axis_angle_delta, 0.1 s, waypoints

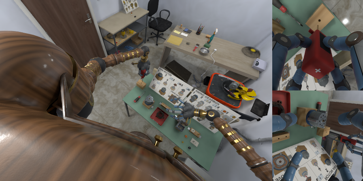R 501 -86 294, -2 79 -61, 70 45 55, 116, tips 0 -68 179, 67 0 179, 0 68 179, -67 0 179. L 731 324 270, -2 -3 -100, 20 98 -4, 35, tips 0 29 178, 28 -2 177, -2 -25 177, -26 1 178. Base. Camera 95 34 1137, 41 25 -88, 51 -86 0

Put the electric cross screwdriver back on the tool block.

right position: 0.0 0.0 0.0; gripper: 11.6; thumb: 0.0 0.0 0.0; index: 0.0 0.0 0.0; middle: 0.0 0.0 0.0; ring: 0.0 0.0 0.0
left position: 0.0 0.0 -1.7; rotation: 0.32 -0.42 0.85 1.3; gripper: 2.0; thumb: 0.0 -2.8 -1.6; index: -4.1 -0.1 -2.8; middle: 0.0 4.0 -2.8; ring: 4.2 0.1 -2.9
base: 0.0 0.0 0.0
